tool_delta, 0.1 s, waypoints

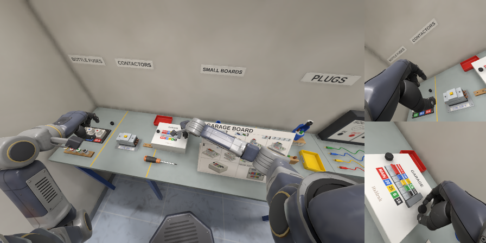R 13 626 458, 0 100 3, -30 -3 95, 12, tips 15 27 124, 15 67 125, 7 43 72, -10 41 64, -22 40 59. L -345 379 308, 0 92 39, 0 39 -92, 32, tips 15 -15 125, 15 -78 126, 7 -44 74, -10 -40 66, -22 -39 59. Base. Camera 725, 0 74 67, 100 0 0

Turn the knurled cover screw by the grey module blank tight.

R500501500500500500499t500500500i500500501m499500502r500500501l500500500 L499500500500500501499t500500500i500500500m500500500r500500500l501500500 B500500500
